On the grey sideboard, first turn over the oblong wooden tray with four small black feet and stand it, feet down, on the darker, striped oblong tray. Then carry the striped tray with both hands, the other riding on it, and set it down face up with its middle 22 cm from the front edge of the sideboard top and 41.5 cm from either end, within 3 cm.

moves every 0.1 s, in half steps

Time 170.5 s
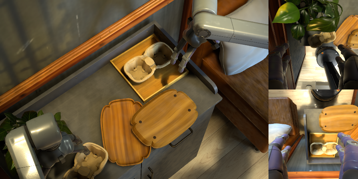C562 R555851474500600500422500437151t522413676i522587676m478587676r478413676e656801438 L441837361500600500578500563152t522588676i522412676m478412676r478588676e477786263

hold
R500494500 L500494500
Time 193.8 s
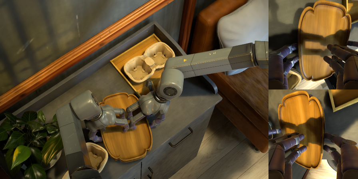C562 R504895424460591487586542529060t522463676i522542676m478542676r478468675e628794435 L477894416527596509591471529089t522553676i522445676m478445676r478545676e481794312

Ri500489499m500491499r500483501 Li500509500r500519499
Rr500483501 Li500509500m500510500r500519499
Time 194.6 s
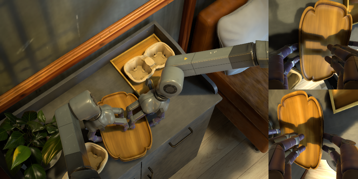C562 R504894425460590486585543530056t522463676i522538676m478538676r478464676e629795435 L476894416527596509591471531086t522553676i522448676m478448676r478550676e481794312

R468486512500492500500 L510490517500490500500
R456484528501484498500i500489498r500483500 L501488527500482500500i500508500r500521497
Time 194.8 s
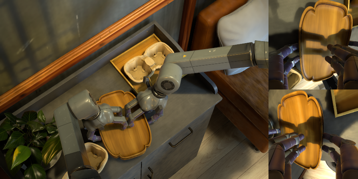C562 R502894428461590484584543534056t522463676i522538676m478537676r478463676e628796434 L474893417527596511589471536086t522553676i522448676m478448676r478551676e481794313

R444486539501478498500 L493490535501476498500
R439492544500476500500i500490499 L490494539500474500500
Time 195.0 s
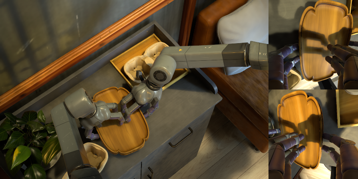C562 R497893434463591480580542542055t522463676i522537675m478537676r478463676e623799432 L471893420526596513585471544085t522553676i522448676m478448676r478552676e482795314

R437498542500476500500 L490498539502474501500
R441502536502478501500m500494500r500483501 L494502538502474501500
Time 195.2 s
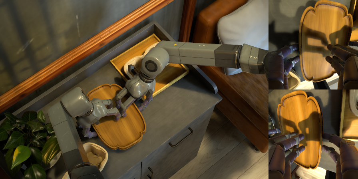C562 R492894440465591476575542550054t522463676i522537676m478536676r478463676e616803428 L467894423525596516580470553085t522553676i522449676m478448676r478553676e483796316

R447510528502480501500 L499508535500478500500
R457514514502486501500m500495500 L505514530499486502500m500508500
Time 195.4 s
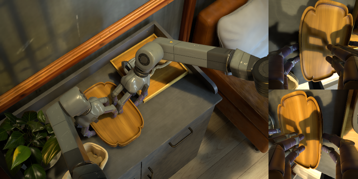C562 R489896444467590473571543556054t522463676i522536676m478536676r478462676e607807423 L465896425524596518575470559085t522553676i522449676m478448676r478553676e485798319

R470518496i500492499 L513518522501494502500i500507500
R481520487m500496499 L519520515
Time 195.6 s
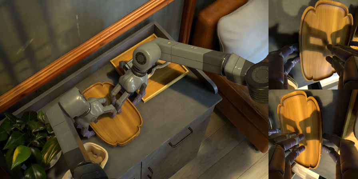C562 R488898445467590473570543557054t522463676i522537676m478536676r478462676e602809418 L464898426523596518574470560085t522553676i522449676m478449676r478553676e486800320

R484518481m500496499 L521516514r500517498
R484512481r500485500 L521512514i500506500
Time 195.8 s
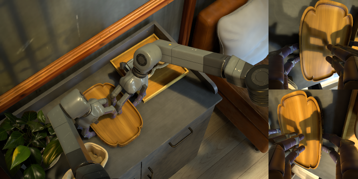C562 R488900445467590473570543557055t522463676i522537676m478536676r478462677e601811417 L465900426523596518575471560085t522553676i522449676m478449676r478553676e487801321

R482506483i500492498m500496499 Lm500507500
Lr500517498
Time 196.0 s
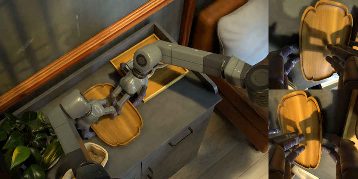C562 R488901445467590473570543557055t522463676i522537676m478536676r478462676e601811417 L465901426523596518575471560085t522553676i522449676m478449676r478553676e487802321

Ri500493498m500497499 L519498513r500517498
Ri500493499 Li500505500m500506500
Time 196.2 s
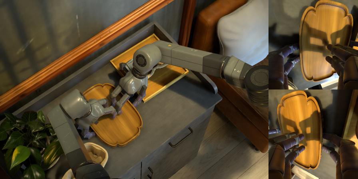C562 R488901445467590473570543557055t522463676i522537676m478537676r478462676e601811417 L464901426522596518575471560084t522553676i522449676m478449676r478553676e487802321

R488496484r500486500 L518498511
R494496490 L511498505i500504500r500517498
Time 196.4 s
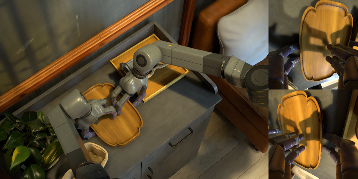C562 R488901445467590473570543557055t522463676i522537676m478537676r478462676e601811417 L464901426523596518575471560084t522553676i522449676m478449676r478553676e487802321

R499496496m500497499 L504496499m500505500r500516498
R502494501 L497496495i500503500
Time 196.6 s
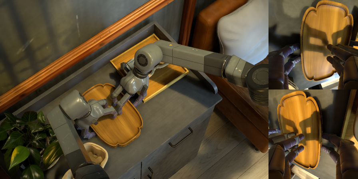C562 R489901445466590473570543557053t522463676i522535676m478535675r478457676e602811418 L464901425523596519575470560083t522553676i522451676m478451676r478558676e486802320

R503488503i500495499m500499500r500490500 L493490494m500503500r500511499
R503480503i500496499m500501501r500495500 L495480495i500499500m500501500r500507500
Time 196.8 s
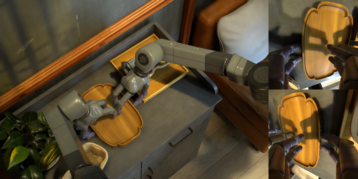C562 R490899446467590473570543557050t522463676i522532675m478535675r478452676e603810419 L463899425523595519575470560082t522553676i522452676m478453676r478564675e486801320

R504472501i500498499m500503501r500499500 L499472496i500496500m500497500r500502500
R507466496i500503500r500502500 L504466493m500495500r500498500
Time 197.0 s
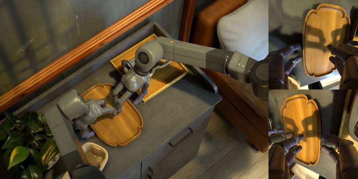C562 R490896446467591474570542557050t522463676i522532675m478536676r478451676e605809421 L463896424523596519575471560084t522553676i522450676m478452676r478565675e485800318

R511460490i500504501r500506500 L509462490r500493501
R517452484i500505501r500509500 L513456483r500489501
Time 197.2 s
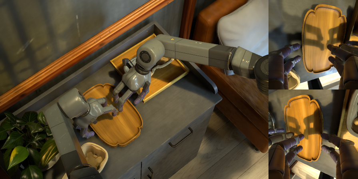C562 R491892444467591474571542557053t522463676i522535676m478537676r478455676e608806424 L464892423522596519575471560085t522553676i522449676m478449676r478561676e483797316

R528450480r500509500 L519450474r500490501e477454463
R544452474 L529450462r500493500e473452452
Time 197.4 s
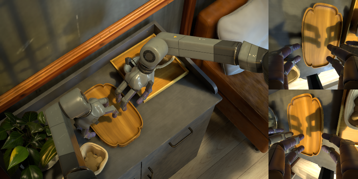C562 R495886442467591474571542557055t522463676i522537676m478537676r478460676e614802428 L467886420522596519575471560085t522553676i522449676m478449676r478554676e480792311

R556456469e570460539 L536454456
R558460470 L539460454
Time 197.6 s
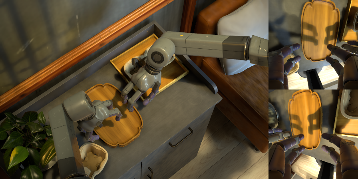C562 R501882439466591475571542557055t522463676i522537676m478537676r478462676e622797432 L471882415522596519575471560085t522553676i522449676m478448676r478553676e477787304

R548462473 L533462461
R541472478 L526470465499500498500
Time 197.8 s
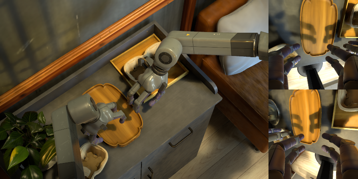C562 R506878436466591475571542557055t522463676i522537676m478537676r478462676e629794435 L474878410522596519575471560085t522553676i522449676m478448676r478552676e475784298

R529478485 L519480474
R514490493
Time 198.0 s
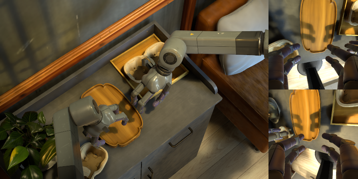C562 R509876434466591474571542557055t522463676i522537676m478537676r478462676e633792436 L476876408522596519574471560085t522553676i522449676m478448676r478552676e475782295

L502498499
hold
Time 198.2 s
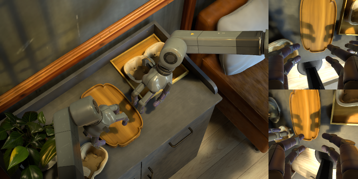C562 R509876434467591474571542557055t522463676i522537676m478537676r478462676e633792436 L476876408522596519574471560085t522553676i522449676m478448676r478552676e475782295

hold
hold
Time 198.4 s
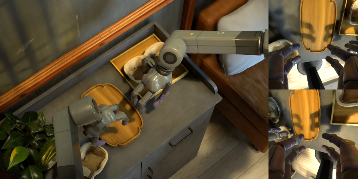C562 R509876434467591474571542557055t522463676i522537676m478537676r478462676e633792436 L476876408523596519574471560085t522553676i522449676m478448676r478552676e475782295

hold
hold
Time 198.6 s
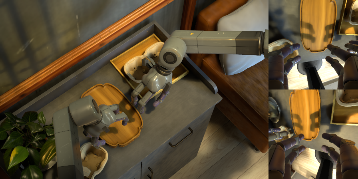C562 R509876434467591474571542557055t522463676i522537676m478537676r478462676e633792436 L476876408523596519574471560085t522553676i522449676m478448676r478552676e475782295

hold
hold
hold
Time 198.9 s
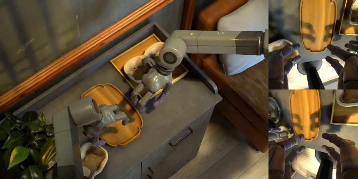C562 R509876434467591474571542557055t522463676i522537676m478537676r478462676e633792436 L476876408523596519574471560085t522553676i522449676m478448676r478552676e475782295

hold
hold
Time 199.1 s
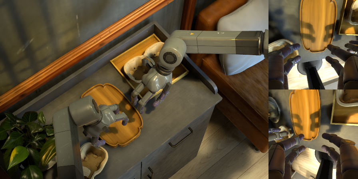C562 R509876434467591474571542557055t522463676i522537676m478537676r478462676e633792436 L476876408523596519574471560085t522553676i522449676m478448676r478552676e475782295

hold
hold
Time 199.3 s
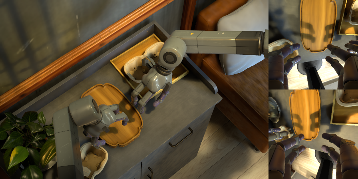C562 R509876434467591474571542557055t522463676i522537676m478537676r478462676e633792436 L476876408523596519574471560085t522553676i522449676m478448676r478552676e475782295

hold
hold
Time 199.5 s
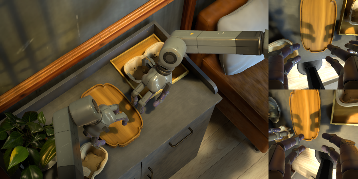C562 R509876434467591474571542557055t522463676i522537676m478537676r478462676e633792436 L476876408523596519574471560085t522553676i522449676m478448676r478552676e475782295

done
